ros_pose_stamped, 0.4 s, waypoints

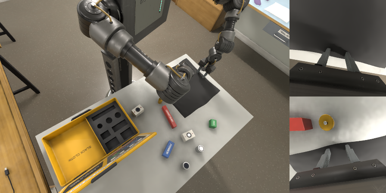R 380 -19 15, 0 0 -100, -97 25 0, 48. L 461 307 15, 0 0 -100, -97 25 0, 48. Camera 501 -539 875, -24 41 -88, 77 64 9
right_pose: {position: {x: 0.3804, y: -0.0189, z: 0.0153}, orientation: {x: 0.612, y: -0.791, z: 0.001, w: 0.001}}
right_gripper: {position: 0.0484}
left_pose: {position: {x: 0.4614, y: 0.3069, z: 0.0149}, orientation: {x: 0.612, y: -0.791, z: -0.001, w: 0.001}}
left_gripper: {position: 0.0478}

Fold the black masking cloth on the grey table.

right_pose: {position: {x: 0.3801, y: -0.0188, z: 0.0111}, orientation: {x: 0.612, y: -0.791, z: 0.001, w: 0.001}}
left_pose: {position: {x: 0.4610, y: 0.3070, z: 0.0106}, orientation: {x: 0.612, y: -0.791, z: -0.001, w: 0.001}}
